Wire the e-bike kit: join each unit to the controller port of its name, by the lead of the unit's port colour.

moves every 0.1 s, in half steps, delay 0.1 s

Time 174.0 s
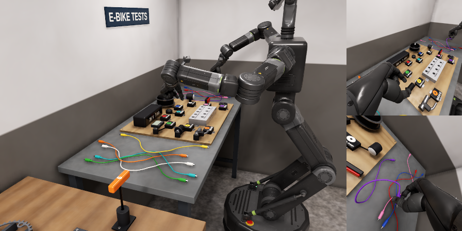C520 R581613735529595508414523545000t541540622i521550622m506544573r490540565l479539559e657525736 L505587550545582535563500422010t515471625i515436626m506456574r490460566l479461560e569561490

R531580451489490476500
R530582453490492479500
R529584455492492483500e436508492
R528586461495494490500e428508487
R526586467497498493500e432508487
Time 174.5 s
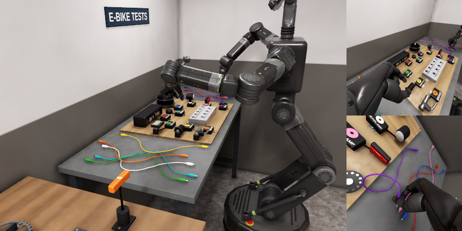C520 R589633724544590504416539537000t541540622i521550622m506544573r490540565l479539559e642526734 L505587550545582535563499422010t515471625i515436626m506456574r490460566l479461560e569562490

R519566479e450520492
R511540486
R503514495
R504504498
hold
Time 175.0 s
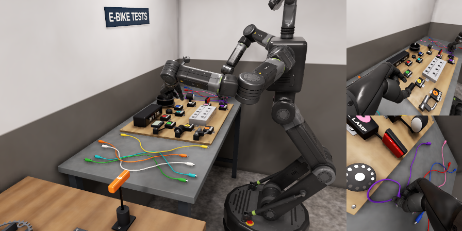C520 R591643721545589503416541537000t541540622i521550622m506544573r490540565l479539559e636529733 L505587550545582535563499422010t515471625i515436626m506456574r490460566l479461560e569561490

hold
hold
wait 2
R499500502
hold
hold
